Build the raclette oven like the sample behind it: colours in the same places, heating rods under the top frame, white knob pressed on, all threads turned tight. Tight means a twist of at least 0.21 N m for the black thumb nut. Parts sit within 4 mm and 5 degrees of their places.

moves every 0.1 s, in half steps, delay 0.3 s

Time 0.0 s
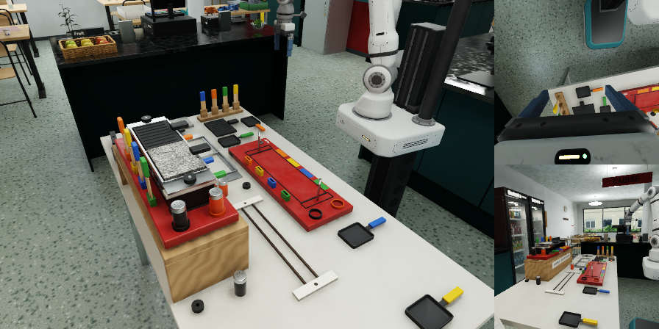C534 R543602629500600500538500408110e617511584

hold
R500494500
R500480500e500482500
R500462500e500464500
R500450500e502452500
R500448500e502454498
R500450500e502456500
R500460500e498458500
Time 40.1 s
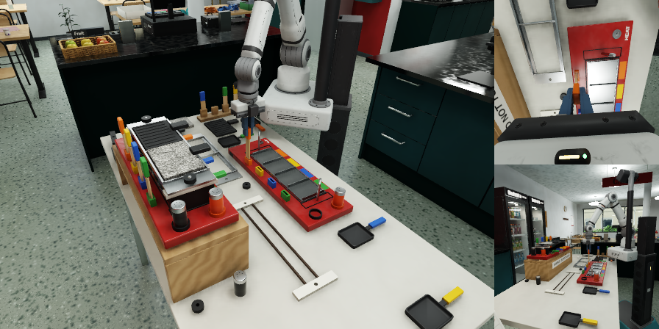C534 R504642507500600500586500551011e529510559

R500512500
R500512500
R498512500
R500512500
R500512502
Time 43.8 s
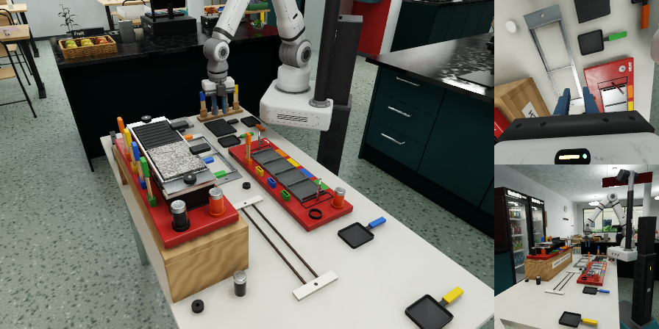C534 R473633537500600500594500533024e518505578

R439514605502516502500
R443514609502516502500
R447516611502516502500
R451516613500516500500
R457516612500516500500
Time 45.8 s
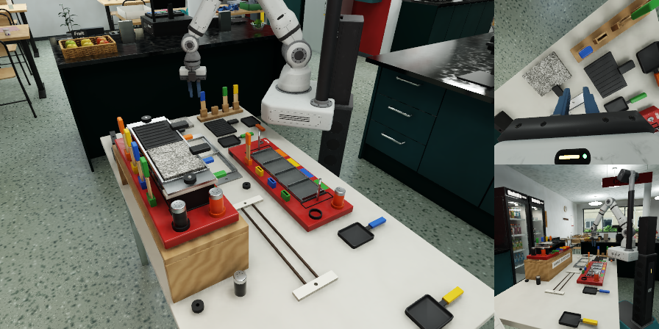C534 R446642596500600500600500505024e504510600

R502498498 B476501601
B478503599
B482502593
B487502578
B494504558
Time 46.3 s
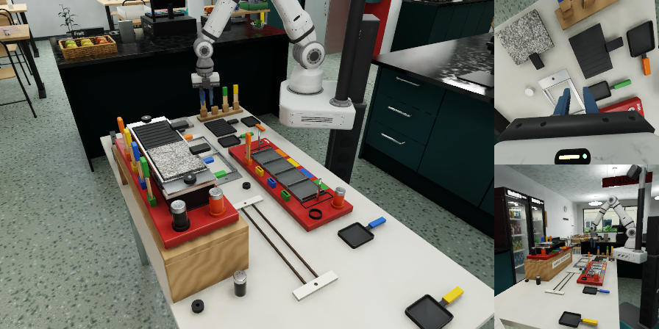C534 R463642570500600500597500524024e519510585

R496502500 B500504539
B504503531
B509503536
R500500500 B513504544
B518504555
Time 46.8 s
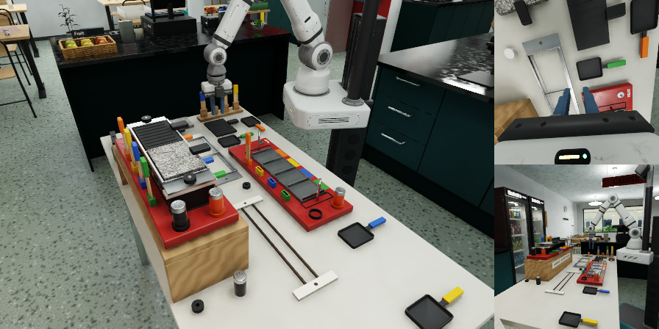C534 R473642551500600501592500539024e524510576

B522505565
B527506574
B531507581
R500502496 B531507585
R502498502 B532508585
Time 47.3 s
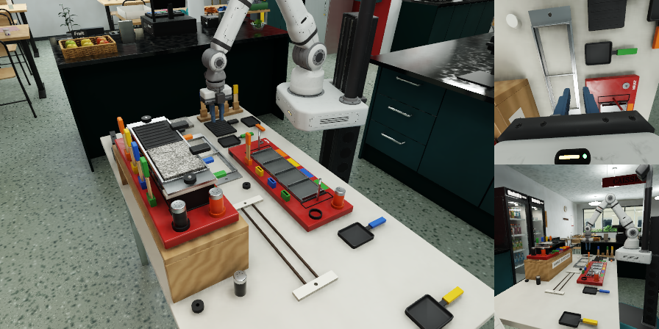C534 R475642532499600500584500554024e520510562

B532512582
B531513581
B526512578
B525516565
B521520548
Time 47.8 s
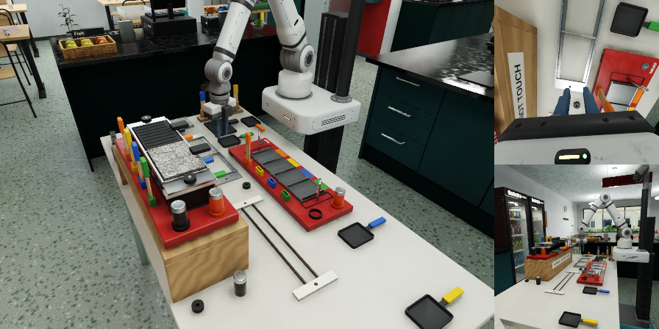C534 R481642498500600500566500576024e517510542

B515519539
R500496508 B511520527
B508524507
hold
hold
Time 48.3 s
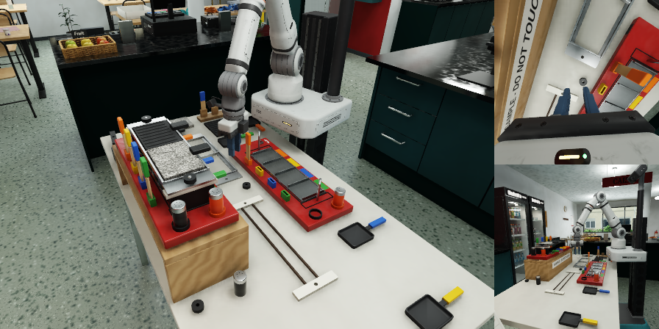C534 R495642477499600500546500589024e518510529

R500498504
hold
hold
hold
hold
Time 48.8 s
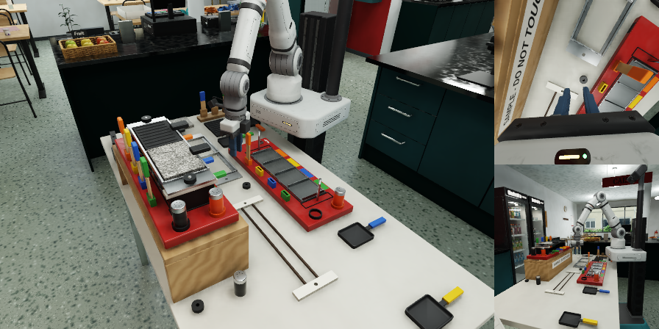C534 R494642477499600500547500589024e518510529

hold
hold
B500500500
hold
hold
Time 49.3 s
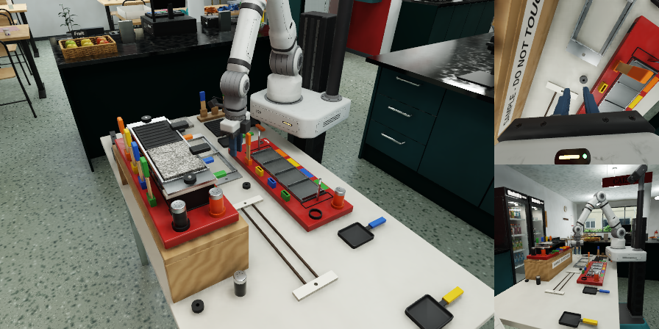C534 R494642477499600500547500588024e518510529

R498500500
R494502498
hold
hold
hold
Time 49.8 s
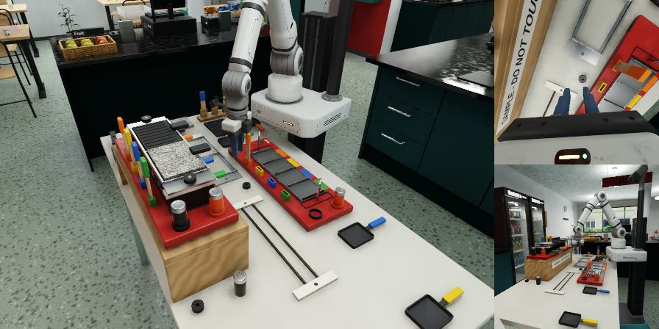C534 R494643477500600500546500589024e518510529

R498500500
R498500500
hold
hold
hold
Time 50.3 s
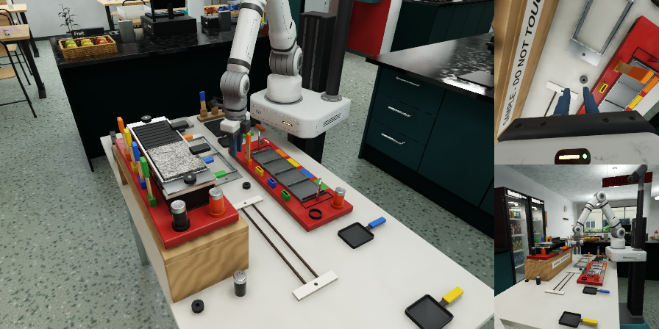C534 R494642477500600500546500589024e518510529

hold
R470490536500506500520
R438480573500512500500
R418472592500514500500
R418472588500514500500
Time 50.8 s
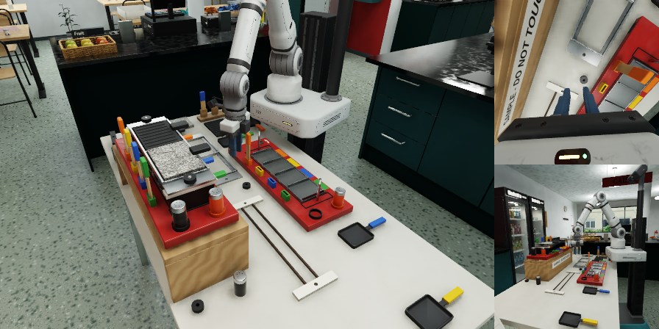C534 R492642479499600500547500588024e517510530

R416474580500514500500
R410474579500514500500
R406472575502514500500
R403472569502514502500
R399472561500514502500
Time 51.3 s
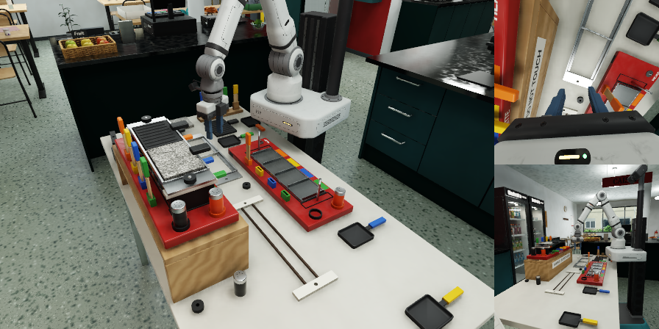C534 R470635501500600499558500581044e510505545

R395472555500514500500
R390478549502514500500
R390490543502514502500
R390512537500514502500
R389530529500514500500
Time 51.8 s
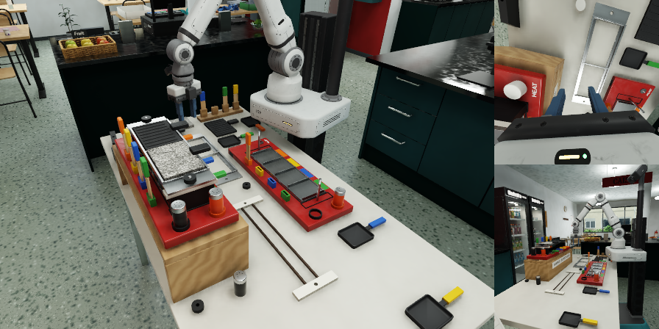C534 R444628516500600500568500573044e501506553

R391548521500514500500
R395558513500514502500
R398562509500512502500
R398562505500512502500
R396564499500512500500
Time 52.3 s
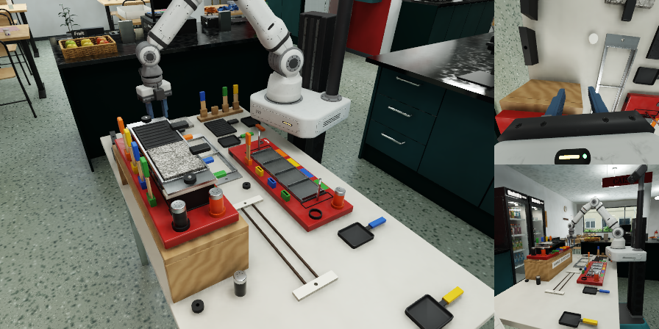C534 R416636523500600500577500564044e481518552

R396562493500512500500
R395562489500512502500
R399558485500512502500
R417548486500510502500
R439534489500506502500
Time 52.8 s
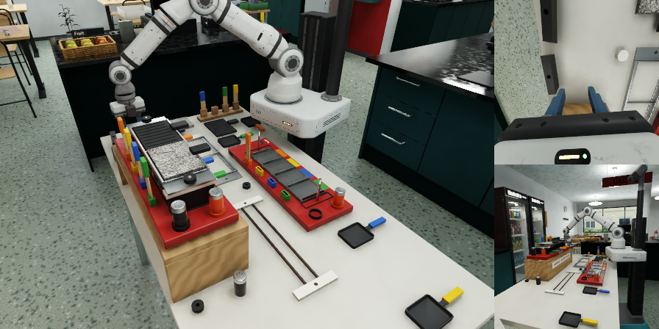C534 R389652522501600500583499556044e461541550

R470516493
R490504496
hold
hold
hold
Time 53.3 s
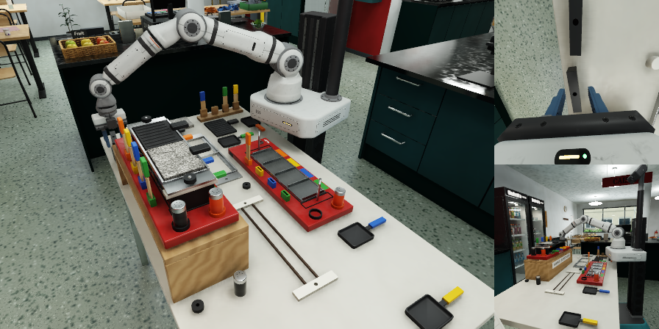C534 R376660520500600500586500552044e453557548

R502500498500502500500
hold
R500500500
hold
hold
hold
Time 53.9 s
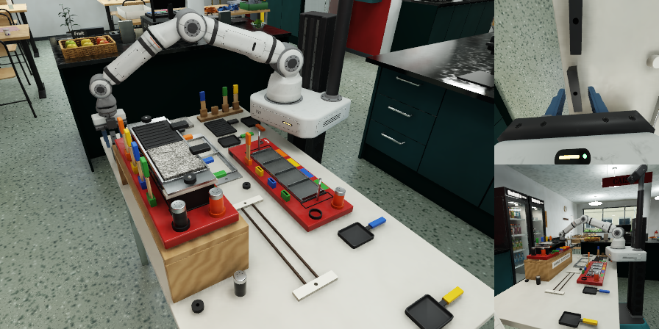C534 R376660520500600500586500551044e453557548

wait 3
R502498502
hold
hold
R500500500
hold
R504512490500496500500
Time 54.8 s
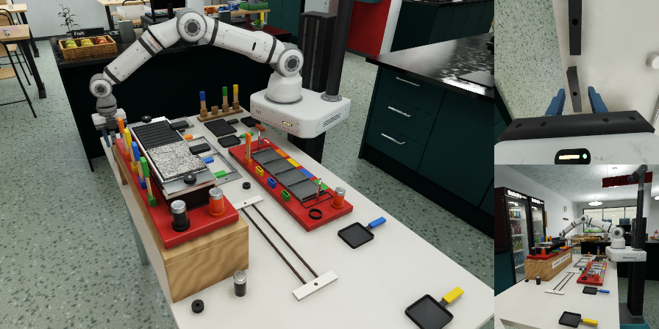C534 R376660520500600500586500551044e453556548

R509534474500492500500
R509550470500492500500
R505552482
R502544496
R500534500
R500522500
R500510500
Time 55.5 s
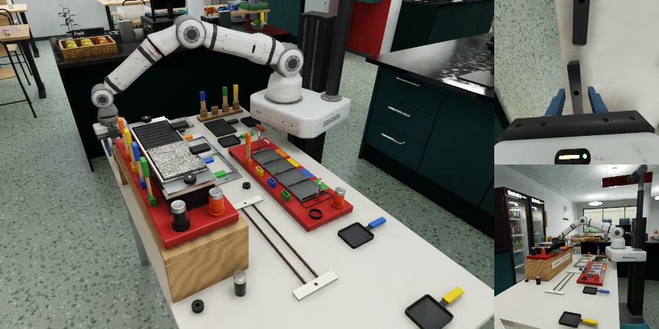C534 R378669516500600500584500555044e452563545

hold
hold
R500500500500500500460
R500500500500500500460
R500500500500500500460
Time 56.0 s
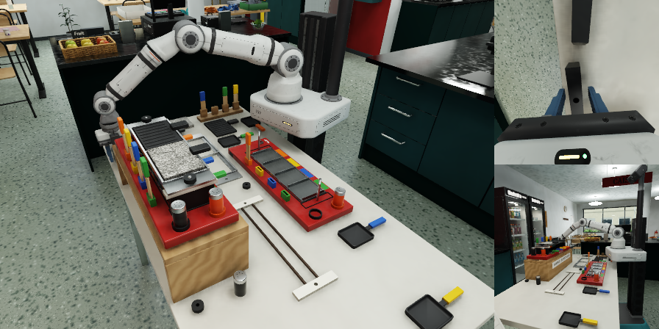C534 R378673516500600500584500555044e451565544

hold
hold
hold
hold
hold
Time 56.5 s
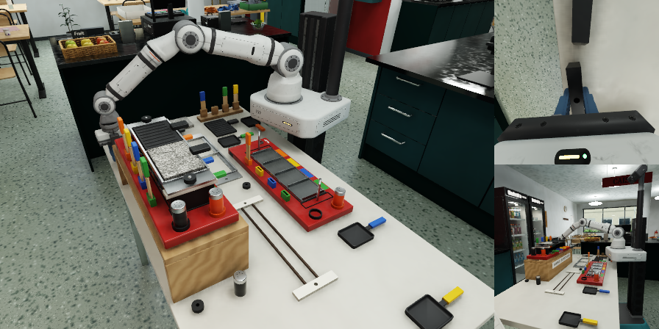C534 R378674516500600500584500555021e451565544

R500488500
R504470502
R518436505500504500500
R536406508500508500500
R553390511500512500500
R563392515500512500500
R569398517500514498500
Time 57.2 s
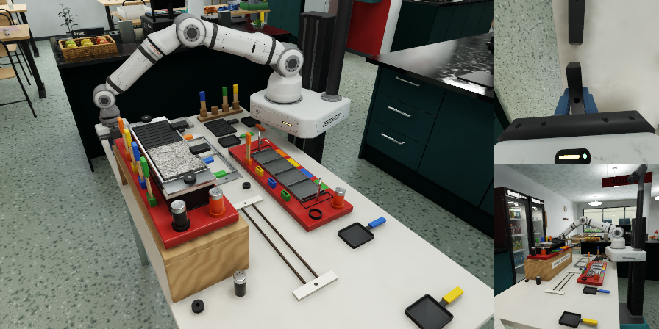C534 R381662516500600500585500552021e455554546

R571400515500516498500
R575404514500516498500
R579408514500516498500
R591420514500520498500
R601434511502522500500
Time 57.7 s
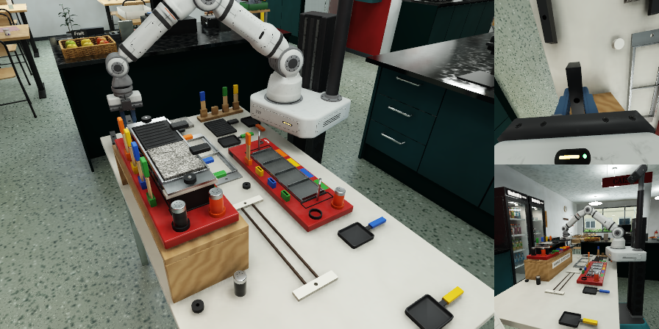C534 R398637520500600500591501541021e471528550

R611454509502526500500
R616472504500528498500
R620488502500528498500
R622498500500528498500
R622504494500528498500
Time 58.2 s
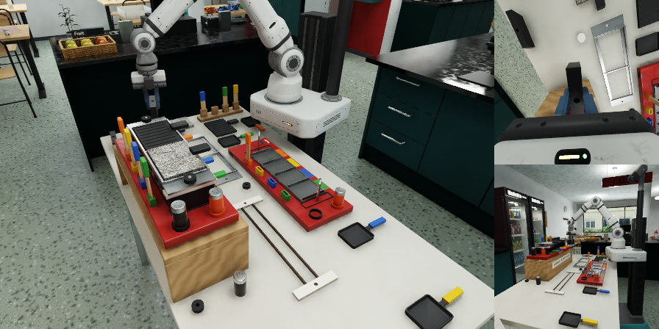C534 R424622523499600500598501522021e493509556

R622508488500528498500
R619510482500528498500
R619512478500530498500
R619512474500530500500
R617512468500530500500
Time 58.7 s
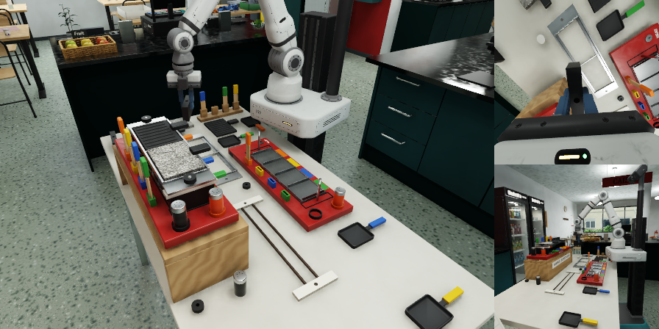C534 R455623521500600500600500497021e511500559

R614512462500530498500
R612514456500530498500
R612514452500528498500
R610512447500528498500
R607512443498530498500
